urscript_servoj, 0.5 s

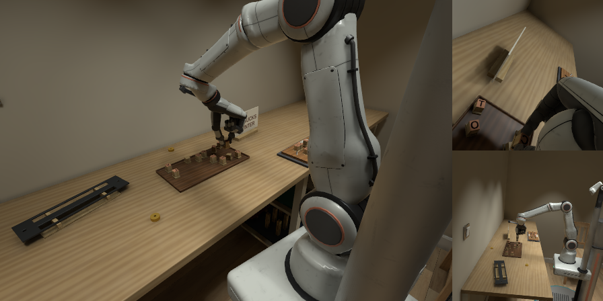R joints -5 11 106 -63 79 84, 587 -83 891, 1 0 -100, 12 -99 0, 4, tips 22 48 176, 22 83 177, 9 64 89, -14 61 80, -31 60 72. Torso joints 376. Base. Camera -101 355 1264, 75 -48 -46, -54 -84 -2
servoj([-0.0950, 0.1923, 1.8551, -1.1048, 1.3866, 1.4646])
rq_move(248)
set_thumb([0.022, 0.048, 0.176])
set_index([0.022, 0.083, 0.177])
set_middle([0.009, 0.064, 0.089])
set_ring([-0.014, 0.061, 0.080])
set_little([-0.031, 0.060, 0.072])
set_torso([0.376])
set_base([0.000, 0.000, 0.0000])

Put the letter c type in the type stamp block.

servoj([0.1250, 0.0025, 2.0861, -1.0105, 0.9173, 1.2013])
rq_move(255)
set_thumb([0.024, 0.065, 0.171])
set_index([0.025, 0.067, 0.171])
set_ring([-0.014, 0.061, 0.079])
set_little([-0.031, 0.059, 0.072])
